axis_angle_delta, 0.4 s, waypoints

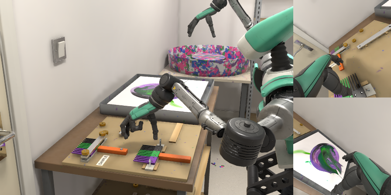R 424 -420 333, 0 0 -100, 100 0 0, 96, tips 15 -12 123, 21 106 124, 4 106 125, -13 107 122, -28 104 102. L 546 245 75, 0 1 -100, -100 -9 0, 86, tips 15 4 124, 24 -97 126, 6 -97 125, -10 -41 63, -22 -40 56. Base. Camera 243 1273 577, 25 -91 -32, -96 -26 0

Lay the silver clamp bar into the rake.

right position: 0.0 0.0 0.0
left position: 7.3 -14.6 0.0; rotation: -0.08 -0.02 -1.00 3.9; gripper: 8.6; thumb: 0.0 0.0 0.0; index: 0.0 0.0 0.0; middle: 0.0 0.0 0.0; ring: 0.0 0.1 0.3; little: 0.1 0.1 0.3
base: 0.0 0.0 0.0
